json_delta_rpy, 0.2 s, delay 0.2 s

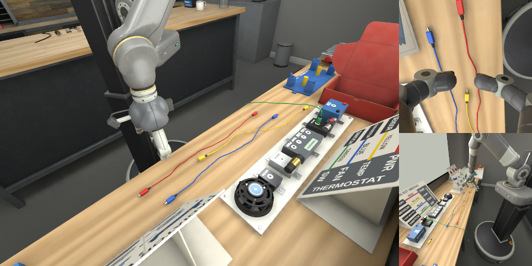R 296 -408 950, 5 -8 -100, -72 69 -9, 22, tips 0 -24 158, 30 124 158, 0 21 160, -30 124 157. Base. Camera 544 -733 1356, -25 70 -67, 95 29 -5

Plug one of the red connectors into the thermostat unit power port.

{"arm": {"position": {"x": -11.8, "y": -24.1, "z": -20.9}, "rotation": {"roll": -3.6, "pitch": 6.5, "yaw": 3.5}}}
